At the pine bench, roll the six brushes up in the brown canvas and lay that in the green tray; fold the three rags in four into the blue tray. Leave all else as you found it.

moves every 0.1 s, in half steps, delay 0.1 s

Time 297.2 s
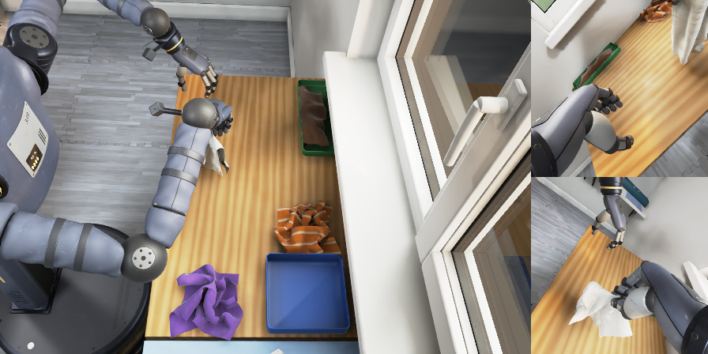C553 R474730456501600508516492598000t516538624i522550626m503546625r487547622l473549609e450712357 L460747511500600497403500524056t515488624i521418625m504418625r487417622l473415609e367684556

hold
hold
hold
R500500500
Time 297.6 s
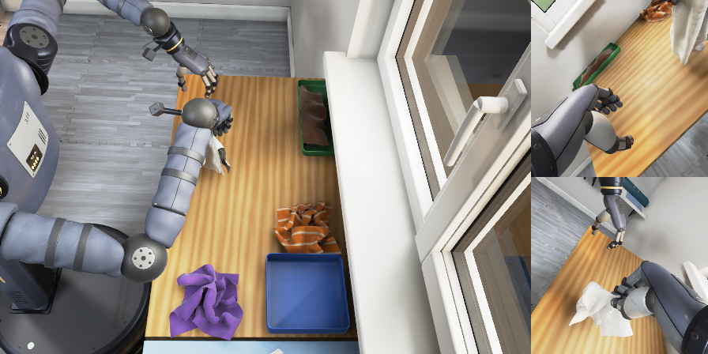C553 R474730456501600508516492598000t516538624i522550626m503546625r487547622l473549609e450712357 L460747511500600497403500524056t515488624i521418625m504418625r487417622l473415609e367684556

hold
R500500498500502500500
R503498490502506500500
R506498477502510500500
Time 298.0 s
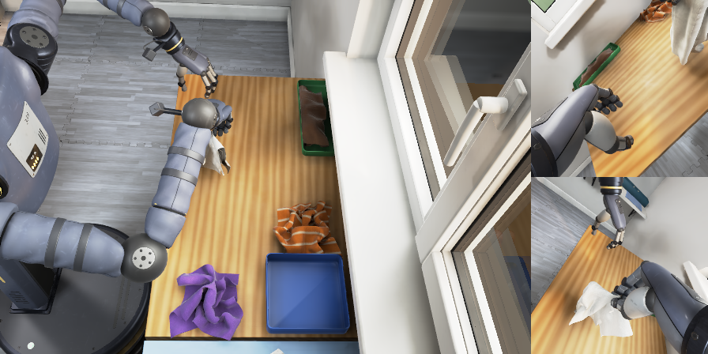C553 R474730456501600508516492598000t516538624i522550626m503546625r487547622l473549609e450712357 L460747511500600497403500524056t515488624i521418625m504418625r487417622l473415609e367684556

R510496459500518500500
R514496444500524502500
R515496438500528502500
R517496436500530500500
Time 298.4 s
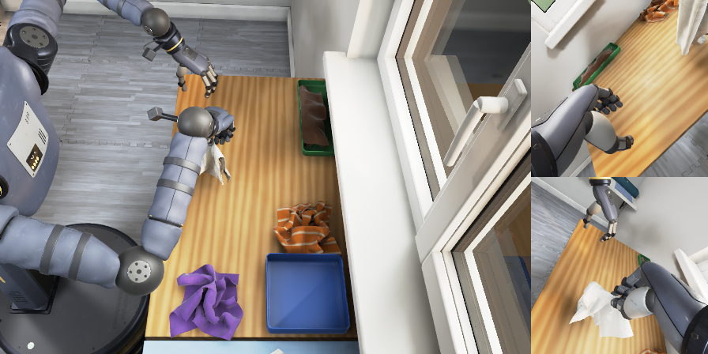C553 R476729447502600509529491595000t516538624i522550626m503546625r487547622l473549609e449713349 L460747511500600497403500524056t515488624i521418625m504418625r487417622l473415609e367684556

R517494434500530500500
R517494434500530500500
R517494434498530500500
R517494434498532500500
